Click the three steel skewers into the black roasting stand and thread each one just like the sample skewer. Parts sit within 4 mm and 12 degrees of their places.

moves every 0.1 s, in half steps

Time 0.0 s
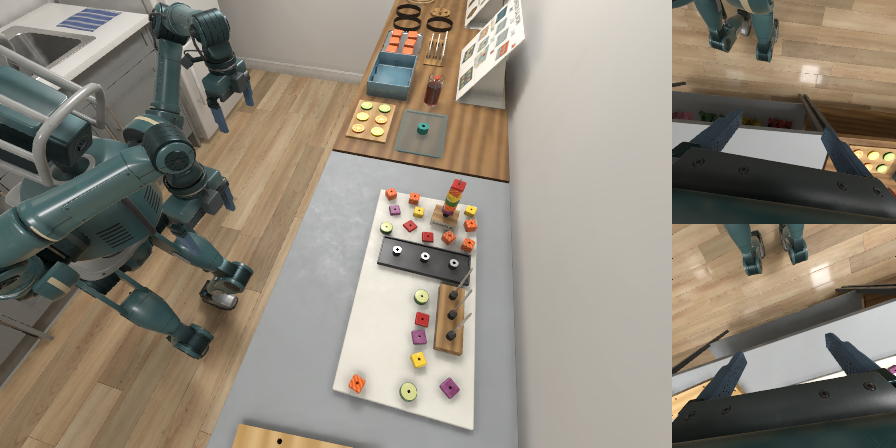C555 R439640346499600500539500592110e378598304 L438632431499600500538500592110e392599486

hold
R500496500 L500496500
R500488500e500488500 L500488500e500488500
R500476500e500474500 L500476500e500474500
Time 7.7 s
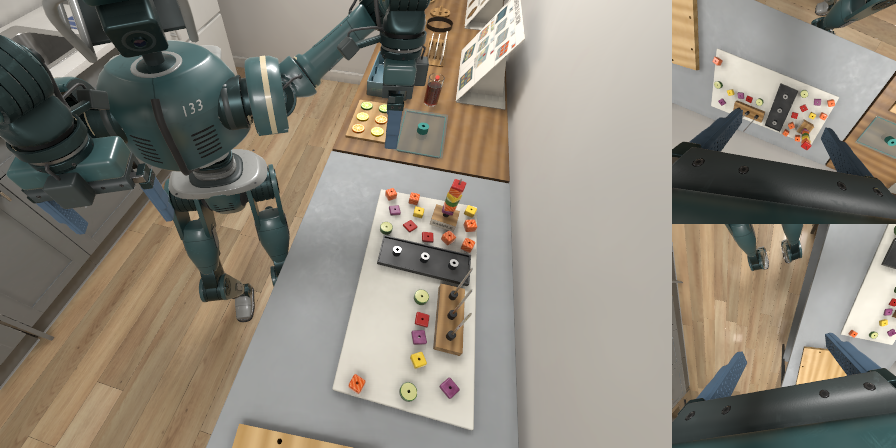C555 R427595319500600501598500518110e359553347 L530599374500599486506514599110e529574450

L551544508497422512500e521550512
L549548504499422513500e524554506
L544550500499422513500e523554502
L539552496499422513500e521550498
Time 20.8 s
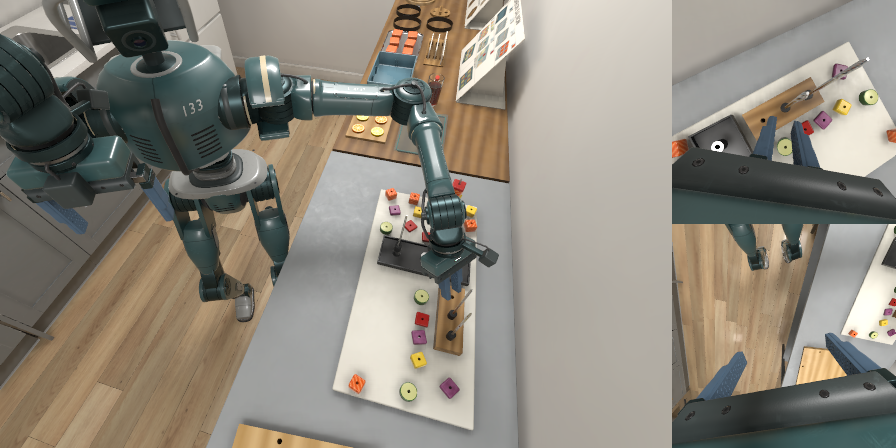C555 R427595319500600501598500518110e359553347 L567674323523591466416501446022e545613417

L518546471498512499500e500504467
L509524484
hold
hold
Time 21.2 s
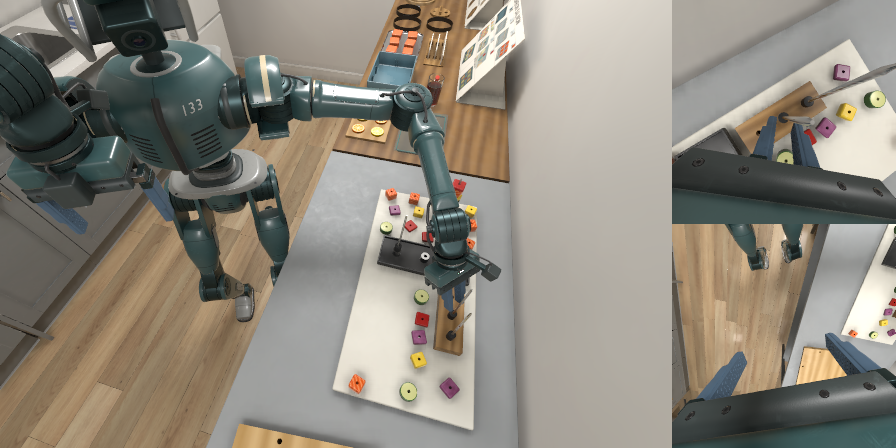C555 R427595319500600501598500518110e359553347 L569678320522591464414501449022e545613413

hold
L506518492
L510532483
L510532483502502501500
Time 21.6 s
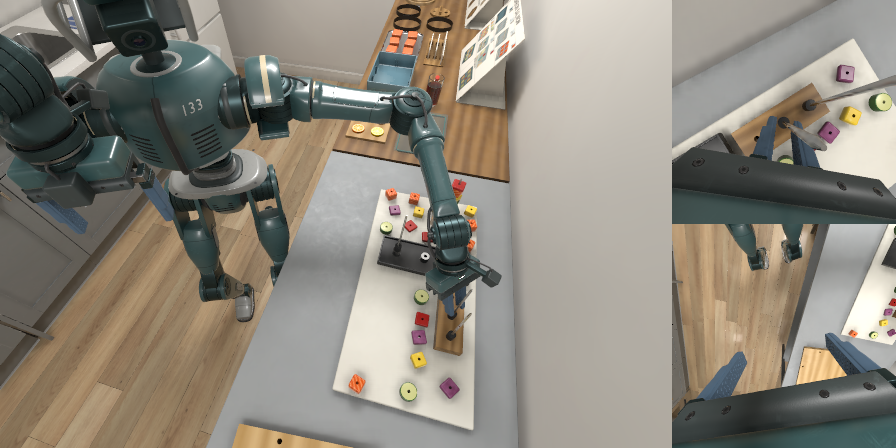C555 R427595319500600501598500518110e359553347 L570683318522591464414501449022e545614410

L506520487
L502510495500500500500
hold
hold
L500500500500500500478
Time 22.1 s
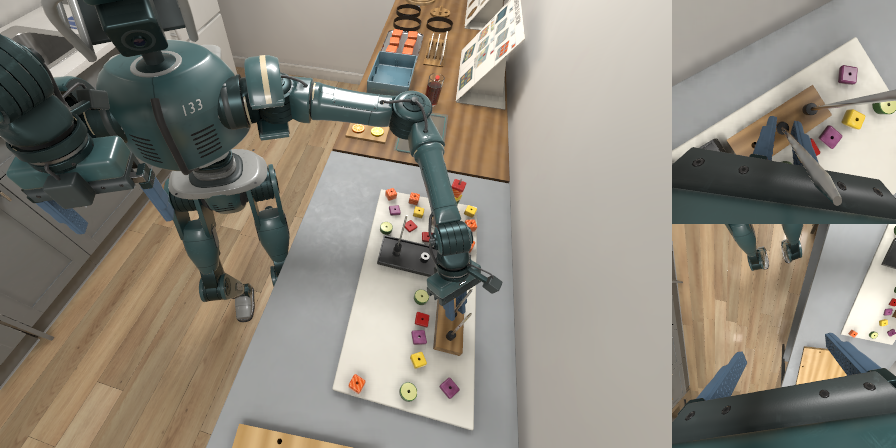C555 R427595319500600501598500518110e359553347 L571684317521591464414501450022e545615408

hold
hold
hold
hold
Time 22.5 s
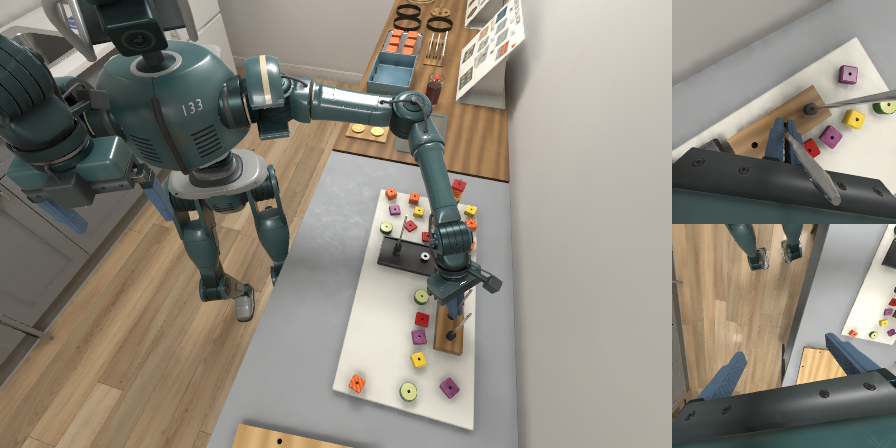C555 R427595319500600501598500518110e359553347 L571684317521591465414501450004e545615408

hold
L500496500
L500476500
L498454504500502500500
L486446531500512500500
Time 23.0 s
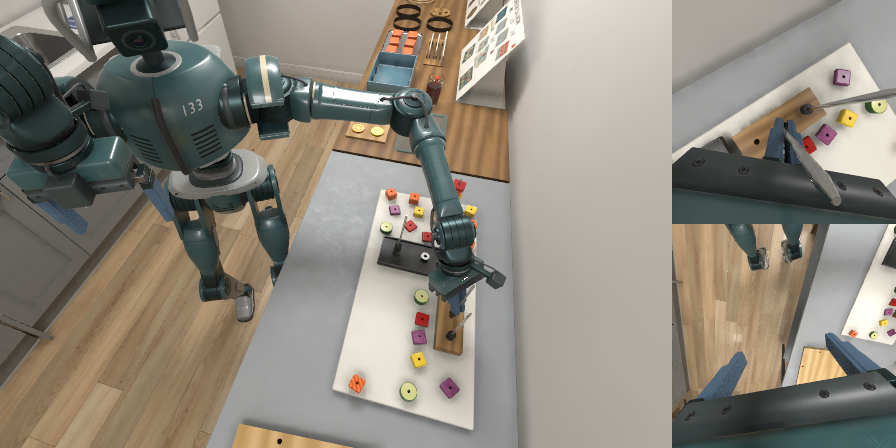C555 R427595318500600501598500518110e359553347 L571680317521591464413501450004e545614409

L475450561500522500500
L475464590500530500500
L478480602500536500500
L482494608502540501500
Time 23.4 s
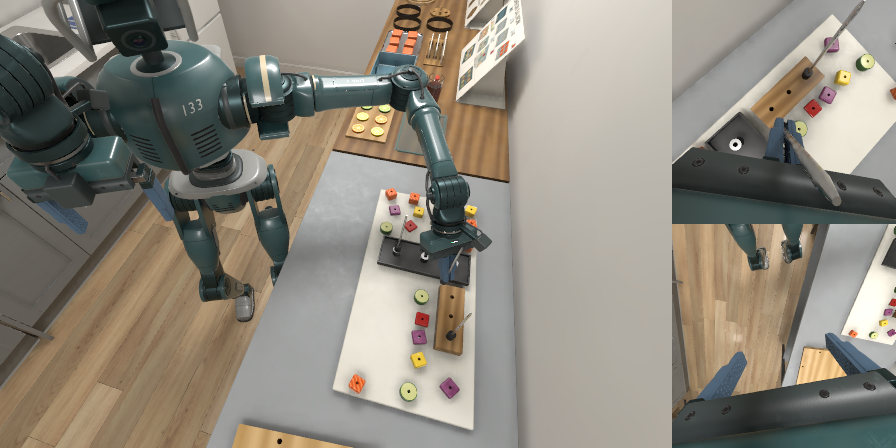C555 R427595319500600501598500518110e359553347 L565672336513591460404501471004e545611428

L485500607501540503500e481496606
L485508607501538503500e475500600
L485516601500534500500e471500590
L487520578500526500500e475498565
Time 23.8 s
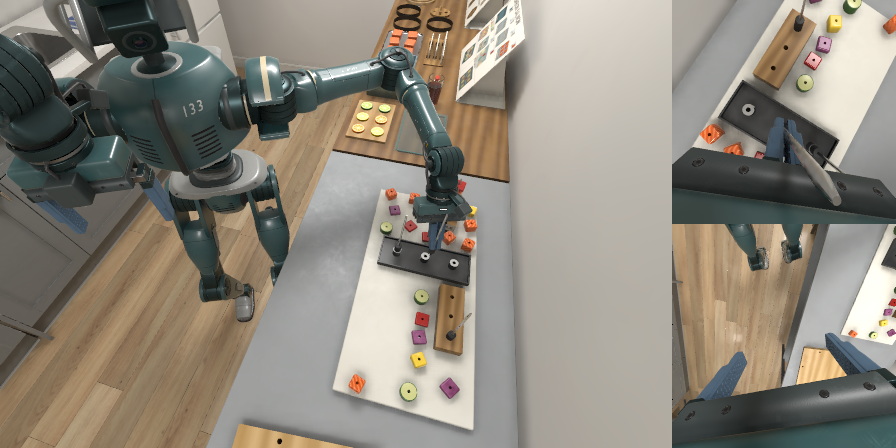C555 R427595319500600501598500518110e359553347 L562674357502591458400501497004e539611449

L490524551500518500500
L496516524
hold
L499500502
hold
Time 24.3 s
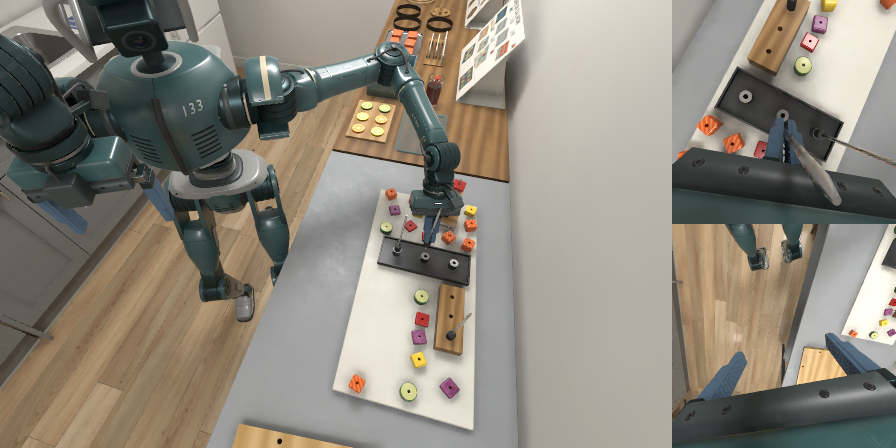C555 R427595319500600501598500518110e359553347 L561676362500591459400500502004e537610454

L501500498
L500502485
L500506471501502503500
L499508473
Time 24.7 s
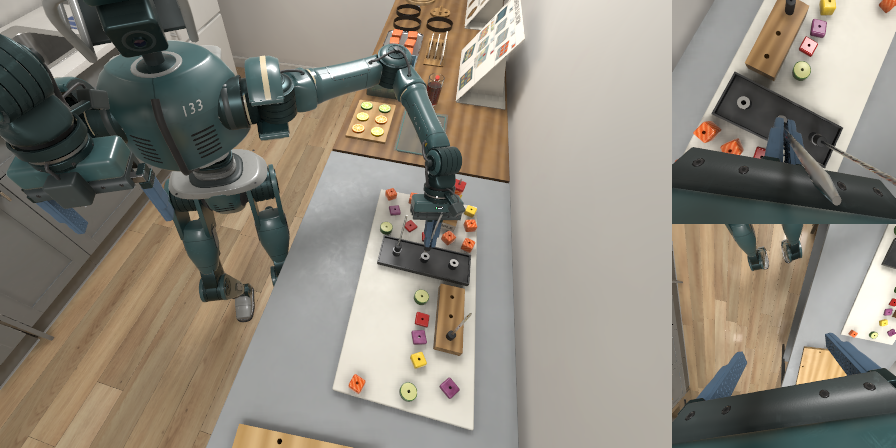C555 R427595319500600501598500518110e359553347 L561677358498591459400499503004e538610451

L500510485500500500500
L500512496
L500516500
L500522500
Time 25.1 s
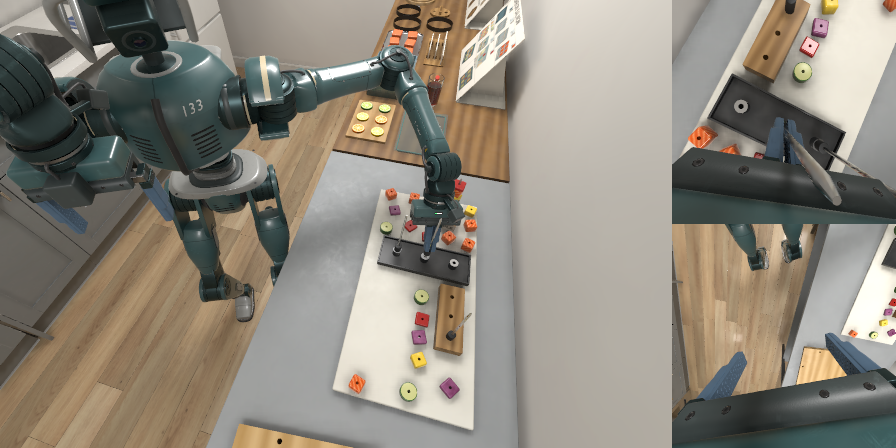C555 R427595319500600501598500518110e359553347 L561680357499591459400500503004e539610449

L500524500
L500522500
L500520500
L500518500
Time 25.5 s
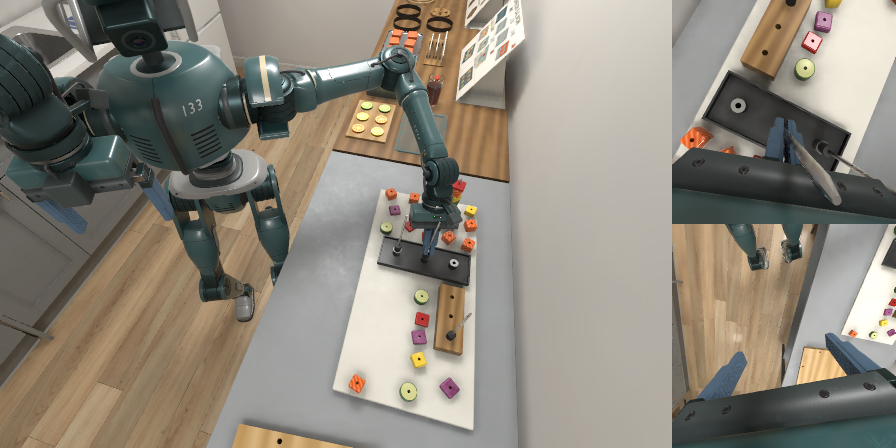C555 R427595319500600501598500518110e359553347 L561683357499591458400500503004e540610448

L500524500
L500526500
L500522500
L500514500
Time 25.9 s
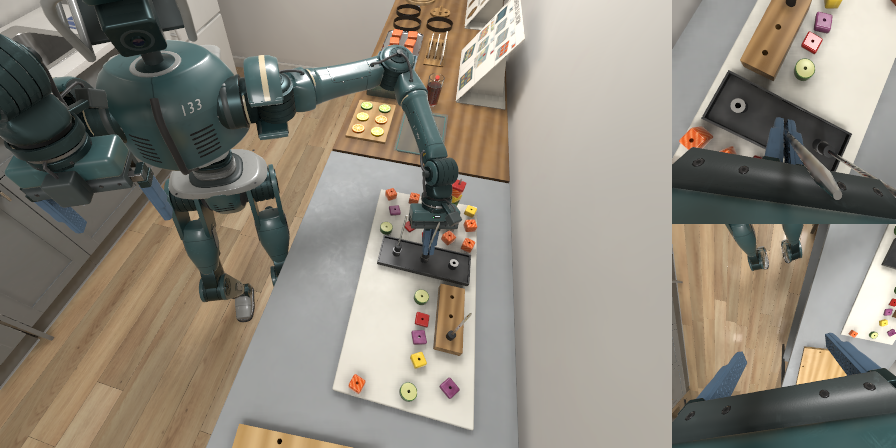C555 R427595319500600501598500518110e359553347 L561683357499591458400500503004e540610448

L500506500
L500500500
L500496500
hold
hold
